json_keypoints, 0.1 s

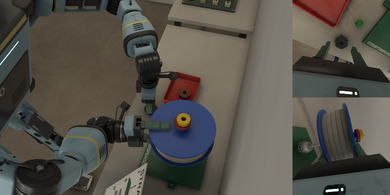R 579 62 183, 97 26 2, -2 0 100, 62. L 465 235 56, -1 0 -100, 26 -97 0, 66. Base. Camera 717 -393 1020, -23 54 -81, 95 32 -5
{"right": {"points": [463.5, 30.6, 180.1, 580.4, 61.8, 142.1, 578.3, 61.7, 224.0]}, "left": {"points": [465.6, 234.7, 176.5, 475.7, 193.3, 56.3, 453.7, 276.4, 56.6]}, "base": [0.0, 0.0, 0.000]}

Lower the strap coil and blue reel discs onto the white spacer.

{"right": {"points": [463.6, 30.7, 150.6, 580.4, 60.9, 134.0, 578.8, 60.9, 175.8]}, "left": {"points": [465.4, 234.3, 176.9, 475.6, 193.0, 56.8, 453.5, 276.1, 57.1]}, "base": [0.1, 0.2, 0.000]}
